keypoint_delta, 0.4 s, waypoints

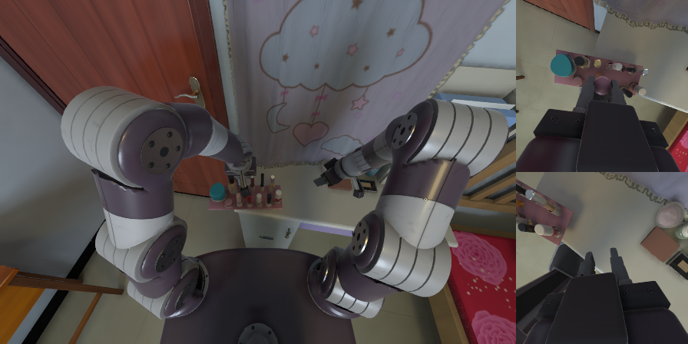R 241 604 395, -26 92 29, 77 2 64, 31. L -54 558 387, 0 94 34, 100 0 1, 29. Base. Head 0 54. Camera 1552, 0 81 58, 100 0 0

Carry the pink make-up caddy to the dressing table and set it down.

R499500500501500499501499499 L499498499472500500530500501 B533418431
